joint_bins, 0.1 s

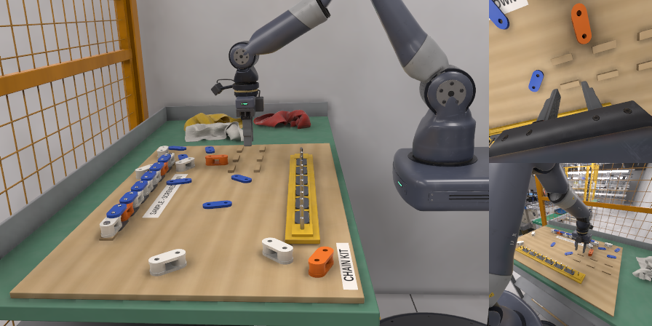R joints 5 42 78 0 61 -6, 556 -38 96, 0 1 -100, 3 -100 -1, 42. Torso joints 505. Base. Camera 398 1256 422, 13 -95 -29, -99 -12 -5

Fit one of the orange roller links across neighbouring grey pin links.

131 139 109 128 136 124 98 128 128 128 128
